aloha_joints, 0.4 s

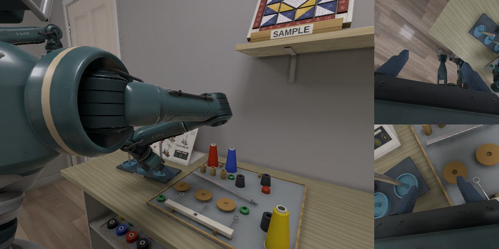R joints 82 38 -115 127 -143 101 138, 406 -212 880, 51 -42 -75, -65 -76 -1, 80. L joints 136 41 -118 72 -60 104 -154, 494 308 1230, 0 0 -100, 0 -100 0, 110. Torso joints 411. Base. Camera -224 -430 1217, 96 20 -22, 20 -98 -1
[2.369, 0.718, -2.064, 1.256, -1.044, 1.820, -2.683, 1.00, 1.437, 0.661, -2.008, 2.209, -2.489, 1.756, 2.404, 0.73, 0.411, 0.000, 0.000, 0.000]

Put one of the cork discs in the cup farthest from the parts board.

[2.369, 0.718, -2.064, 1.257, -1.044, 1.820, -2.683, 1.00, 1.458, 0.833, -2.052, 2.226, -2.528, 1.699, 2.381, 0.73, 0.411, 0.000, 0.000, 0.000]
